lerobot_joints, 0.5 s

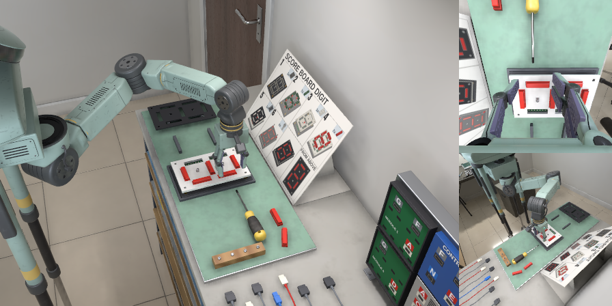R joints -42 102 78 101 76 99 30, 709 -83 98, 0 0 -100, -100 2 0, 61. Torso joints 618. Base. Camera 333 -1082 1115, 26 69 -67, 94 -34 0
{"j1.pos": -42.3, "j2.pos": 101.8, "j3.pos": 77.9, "j4.pos": 101.2, "j5.pos": 75.9, "j6.pos": 99.4, "j7.pos": 29.7, "grip.pos": 51, "t1.pos": 617.9, "forward.pos": 0.0, "left.pos": 0.0, "turn_left.pos": 0.0}

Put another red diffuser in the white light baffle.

{"j1.pos": -21.8, "j2.pos": 104.0, "j3.pos": 82.3, "j4.pos": 81.4, "j5.pos": 77.3, "j6.pos": 99.5, "j7.pos": 29.5, "grip.pos": 20, "t1.pos": 617.9, "forward.pos": 0.0, "left.pos": -0.1, "turn_left.pos": 0.0}
